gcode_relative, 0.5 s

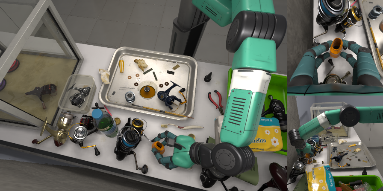R 406 -589 77, -50 -43 -75, -65 76 0, 19, tips 18 -12 147, 18 23 147, -18 22 147, -18 -23 146. Camera 456 -666 681, -38 21 -90, 54 84 -3

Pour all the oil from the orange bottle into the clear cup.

G91 G1 X0.0 Y0.0 Z0.0 A0.0 B0.0 C0.0 S0.4
M100 (thumb) 0.0 16.5 -8.1
M100 (index) 0.0 -23.5 -9.7
M100 (middle) 0.0 -24.1 -10.9
M100 (ring) 0.0 25.9 -9.0
